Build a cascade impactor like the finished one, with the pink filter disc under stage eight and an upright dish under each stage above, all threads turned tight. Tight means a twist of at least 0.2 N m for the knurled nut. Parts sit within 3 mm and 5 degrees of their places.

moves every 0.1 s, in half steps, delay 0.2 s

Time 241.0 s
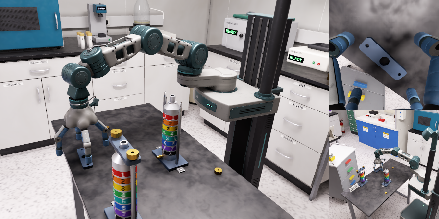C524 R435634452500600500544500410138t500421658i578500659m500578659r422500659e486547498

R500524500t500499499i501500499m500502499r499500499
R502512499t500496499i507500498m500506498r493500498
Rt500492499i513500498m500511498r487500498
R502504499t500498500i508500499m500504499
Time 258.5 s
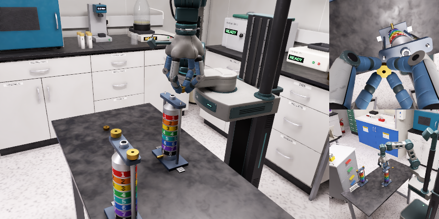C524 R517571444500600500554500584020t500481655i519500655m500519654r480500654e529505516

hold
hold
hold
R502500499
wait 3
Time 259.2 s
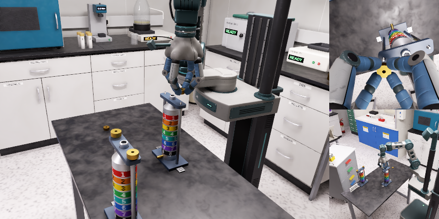C524 R517572444500600500554500584020t500481655i519500655m500519654r480500654e529505516

R500508500
R500518500
R498522501
R498520501
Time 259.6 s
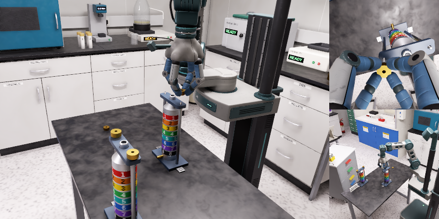C524 R517574444500600500554500584020t500481655i519500655m500519654r480500654e529505515

R498516501
R500514500
R500512500
R500512500
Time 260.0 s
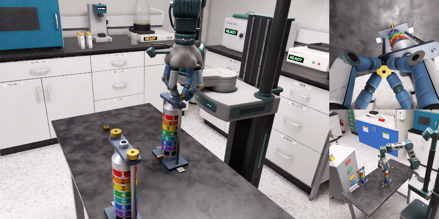C524 R517577444500600500554500584020t500481655i519500655m500519654r480500654e528505515

R500508500
R500506500
hold
Rm500478487r522501488
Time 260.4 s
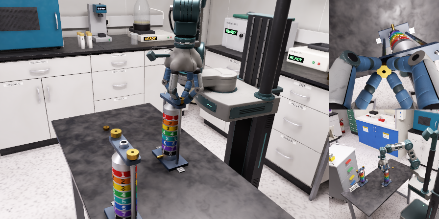C524 R517580444500600500554500584020t500481655i519500655m500519655r480500654e528505515

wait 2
R500500500500544500500
R500500500500588500500
R500500500500608500500
R500500500502608499500
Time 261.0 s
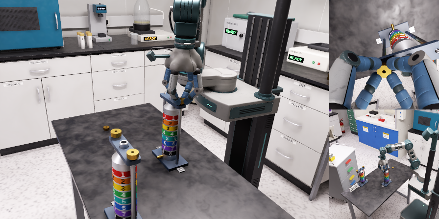C524 R517580444500600500571500570020t500481655i519500655m500519654r481500654e529505515

R500500500502608499500
R498500501500608500500
R498500501500608500500e500500500
R500500500502610499500
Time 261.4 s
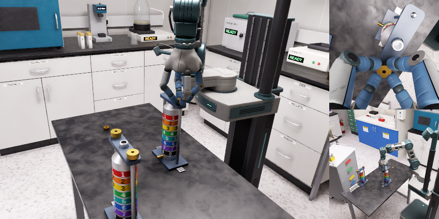C524 R517580444500600500600500498020t500481655i519500655m500519654r481500654e530504515

R498500501502610499500
R500500500500608500500
R500500500500608500500
R498500501500608500500
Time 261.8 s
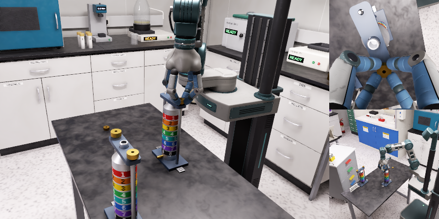C524 R517580444500600500568500426020t500481655i519500655m500519654r481500654e530504515

R498500501500608500500
R498500501500608500500
R498500501500608500500
R498500501500608500500
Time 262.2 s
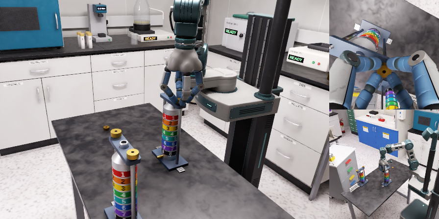C524 R517580444500600500494500400020t500481655i519500655m500519654r481500654e532503514

R498500501499608498500e500500500
R498500501499610498500
R498500501500610500500
R500500500500608500500t500512494i477501486r521501487
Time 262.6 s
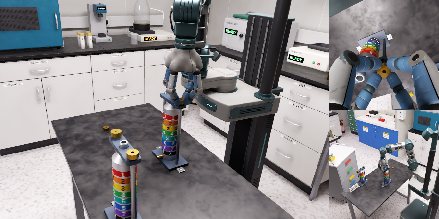C524 R517580444500600500424500435020t500481655i519500655m500519654r481500654e532503514

R500500500500608500500
R498500501500608500500
R498500501500608500500
R498500501500608500500
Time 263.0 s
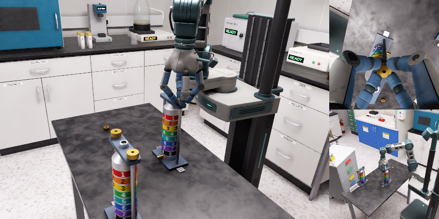C524 R517580444500600500400500510020t500481655i519500655m500519654r481500654e535502513

R500500500500608500500e507498499
R500500500500608500500
R498500501500608500500
R500500500501602502500
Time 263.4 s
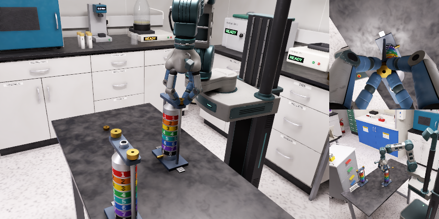C524 R517580444501600500438500578020t500481655i519500655m500519654r481500654e536502512

R500498500501564502500
R500498500500524500500
hold
hold
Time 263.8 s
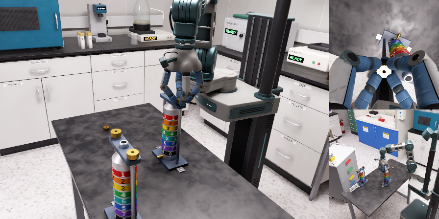C524 R517580444500600500492500600020t500481655i519500655m500519654r481500654e538502512

R500500500500498500500t500509496i483501491m500483491r517501491
R498500501500496500500t500503498i494500497m500494497r506500497
R498500501500492500500t500499500i501500500m500501500r499500500
R500500500501488502500
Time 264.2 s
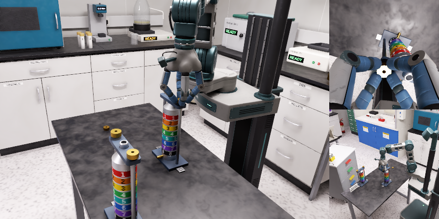C524 R517580444500600500492500600020t500480655i519500655m500519655r480500654e538502512

R500500500501474502500
R500500500500452500500
R498500501500424500500
R498500501500402500500m500498499
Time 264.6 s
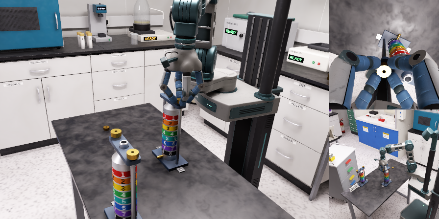C524 R517580444500600500476500597024t500479655i521500655m500522655r478500655e538502512

R501500502500392500500i498500499r502500499
R501500502500390500500t500502499
R500500500500390500500r502500499
R500500500500388500500r502500499
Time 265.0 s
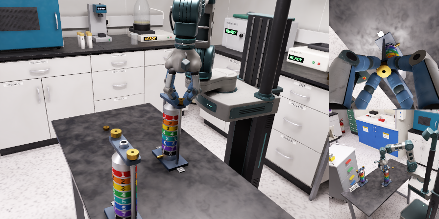C524 R517580444500600500418500558024t500479655i521500655m500521655r479500655e536502513

R500500500500388500500
R498500501502390499500r503500499
R498500501502390499500
R500500500500390500500t500502499i498500499
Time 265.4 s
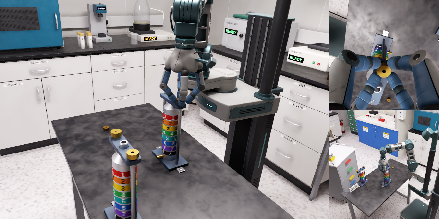C524 R517580444499600500402499479023t500479655i521500655m500521655r479500655e534502513

R500500500500390500500
R500500500500390500500i497500499m500498499
R498500501500388500500
R498500501500388500500t500503499
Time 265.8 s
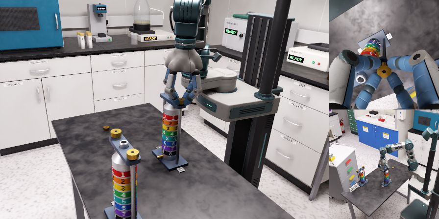C524 R517580444500600500448500414023t500479655i521500655m500521655r479500655e532503514

R500500500500390500500t500503500
R500500500500390500500
R498500501500390500500i497500499r503500499
R500500500500390500500i496500499m500497499
